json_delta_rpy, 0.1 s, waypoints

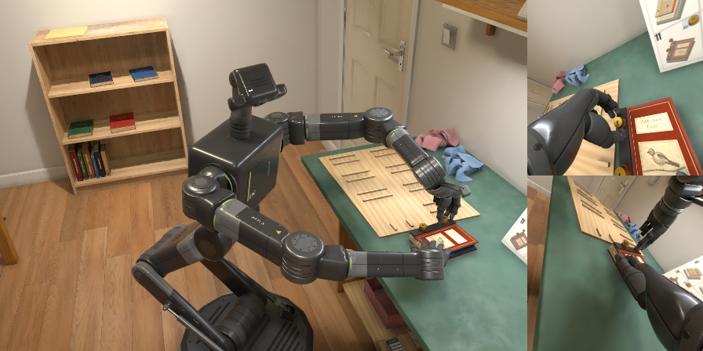R 613 14 -6, -1 23 -97, -10 97 23, 30, tips 55 104 74, 26 143 96, 4 154 102, -18 145 97, -40 123 85. L 623 222 59, 1 -1 -100, -35 -94 1, 28, tips 15 -25 125, 24 -68 125, 7 -68 126, -10 -40 66, -21 -39 60. Base. Camera 758 -1066 955, -44 74 -51, 88 48 -6

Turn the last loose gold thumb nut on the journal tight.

{"right": {"position": {"x": -1.1, "y": -2.9, "z": -10.9}, "rotation": {"roll": -3.8, "pitch": 0.1, "yaw": 0.1}, "grip": 0.15, "thumb": {"thumb_x": -0.1, "thumb_y": 0.0, "thumb_z": 0.2}, "index": {"index_x": 0.0, "index_y": -0.1, "index_z": 0.1}, "middle": {"middle_x": 0.0, "middle_y": -21.8, "middle_z": 18.8}, "ring": {"ring_x": 0.1, "ring_y": -0.1, "ring_z": -0.1}, "little": {"little_x": -0.1, "little_y": 0.0, "little_z": 0.0}}, "left": {"position": {"x": -0.6, "y": -0.2, "z": 0.1}, "rotation": {"roll": 0.8, "pitch": 0.4, "yaw": 22.7}, "thumb": {"thumb_x": 0.2, "thumb_y": 0.4, "thumb_z": -0.8}, "index": {"index_x": 0.0, "index_y": 0.9, "index_z": 0.0}, "middle": {"middle_x": 0.0, "middle_y": 0.7, "middle_z": -0.8}, "ring": {"ring_x": -0.1, "ring_y": 0.2, "ring_z": 0.3}, "little": {"little_x": 0.3, "little_y": 0.0, "little_z": 0.2}}, "base": {"forward": -0.1, "left": -0.1, "turn_left": 0.0}}
